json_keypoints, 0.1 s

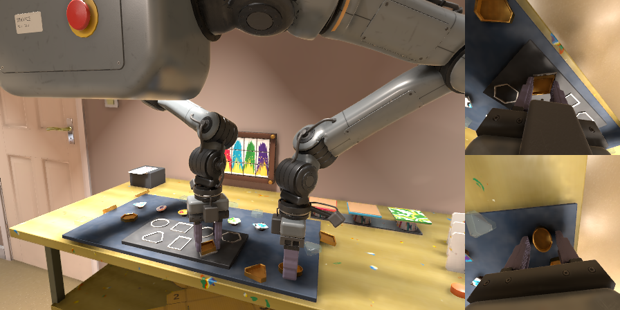R 197 -292 28, 0 0 -100, -100 -9 0, 51. L 195 -88 40, 0 0 -100, -59 81 0, 36. Base. Camera -350 -341 387, 92 33 -20, 34 -94 2
{"right": {"points": [197.2, -292.1, 148.4, 232.9, -289.2, 28.5, 161.9, -295.5, 28.4]}, "left": {"points": [194.8, -87.8, 159.7, 177.9, -65.1, 39.8, 211.3, -110.6, 39.7]}, "base": [0.0, 0.0, 0.000]}

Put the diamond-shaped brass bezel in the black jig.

{"right": {"points": [197.4, -292.3, 148.6, 223.1, -290.0, 28.7, 172.0, -294.6, 28.6]}, "left": {"points": [194.7, -88.0, 159.8, 173.4, -59.1, 39.8, 215.8, -116.6, 39.7]}, "base": [0.0, 0.2, 0.000]}
